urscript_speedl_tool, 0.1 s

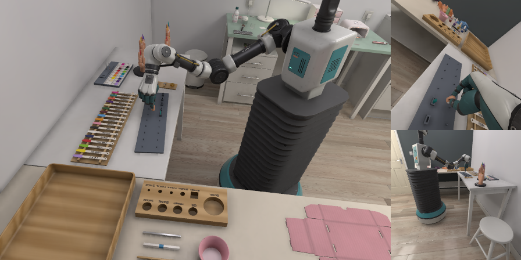R -138 661 893, 0 100 0, -14 0 -99, 0, tips 15 38 124, 17 57 125, 7 44 70, -10 40 62, -21 39 56. Base. Camera 1516, 6 66 75, 100 -8 0

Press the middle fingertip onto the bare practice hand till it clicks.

speedl(in_tool([-0.076, -0.137, -0.154, 0.00, 0.00, 0.69]), a=5)
rq_move(255)
set_thumb([0.000, 0.000, 0.000])
set_index([0.000, 0.000, 0.000])
set_middle([0.000, 0.001, -0.018])
set_ring([0.001, -0.001, -0.017])
set_little([0.000, 0.000, 0.000])
set_base([0.000, 0.000, 0.00])
